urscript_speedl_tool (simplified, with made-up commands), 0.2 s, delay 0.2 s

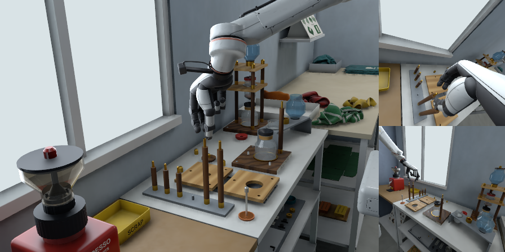R 29 336 987, 0 100 0, -29 0 96, 41, tips 21 35 176, 33 98 178, 9 98 178, -14 57 94, -30 55 85. Base. Camera 593, -1 31 95, 100 5 0

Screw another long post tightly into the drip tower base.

speedl(in_tool([-0.002, 0.000, 0.074, 0.00, 0.00, 0.00]), a=5)
rq_move(198)
set_thumb([0.000, 0.000, 0.000])
set_index([0.000, -0.005, 0.000])
set_middle([0.000, -0.005, 0.000])
set_ring([0.000, 0.000, 0.000])
set_little([0.000, 0.000, 0.000])
set_base([0.000, 0.000, 0.00])
